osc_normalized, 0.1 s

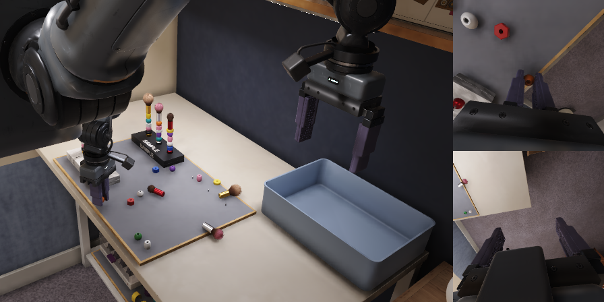R 344 -409 485, 0 0 -100, 0 -100 0, 94. L 251 228 41, 0 0 -100, -87 -50 -1, 19. Base. Camera -151 -746 792, 57 66 -49, 78 -62 7

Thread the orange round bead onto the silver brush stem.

[0.000, 0.000, 0.000, 0.000, 0.000, 0.000, -1.00, 0.028, 0.074, 0.107, 0.000, 0.000, 0.000, 0.67, 0.000, 0.000, 0.000]
